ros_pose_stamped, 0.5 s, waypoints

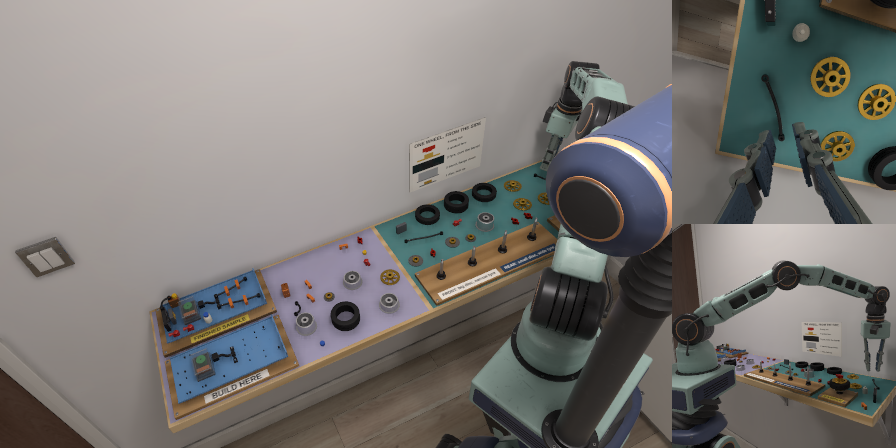R 357 -584 76, 10 2 -100, -18 98 0, 24. Base. Camera -114 588 1005, 57 -43 -70, -68 -72 -11
pose: {position: {x: 0.3569, y: -0.5840, z: 0.0763}, orientation: {x: -0.090, y: 0.995, z: 0.007, w: 0.049}}
gripper: {position: 0.0238}
base: {forward: 0.0000, left: 0.0000, turn_left: 0.000}

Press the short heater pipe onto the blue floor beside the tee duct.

pose: {position: {x: 0.3447, y: -0.5900, z: 0.0492}, orientation: {x: -0.090, y: 0.995, z: 0.007, w: 0.049}}
gripper: {position: 0.0158}
